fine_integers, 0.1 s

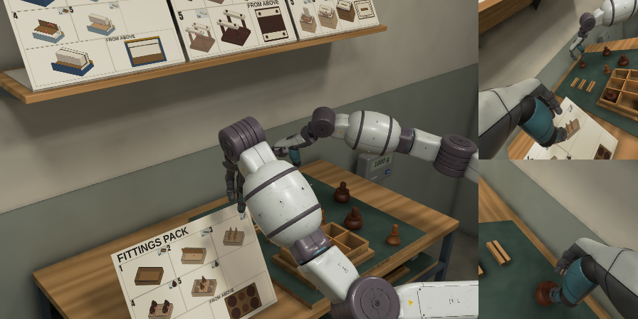R 1035 151 129, 4 1 -100, 94 35 4, 34, tips 21 31 153, 30 85 155, 5 85 154. L 733 629 322, -1 0 -100, -87 50 1, 32, tips 22 -32 154, 30 -84 155, 6 -84 154. Base. Camera -192 1451 1026, 68 -60 -43, -65 -76 3
103531,15050,12901,17789,25585,458,3397,2095,3064,15337,2993,8468,15489,540,8534,15446,73296,62916,32151,15706,-27166,-61,3205,2154,-3166,15373,2964,-8404,15470,587,-8418,15394,0,0,0

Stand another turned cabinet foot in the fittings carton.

103456,14931,12901,17794,25584,463,3370,2113,3102,15350,2990,8489,15494,544,8548,15428,73293,62912,32155,15707,-27166,-62,3174,2173,-3174,15375,2961,-8376,15458,589,-8424,15391,5,4,-2
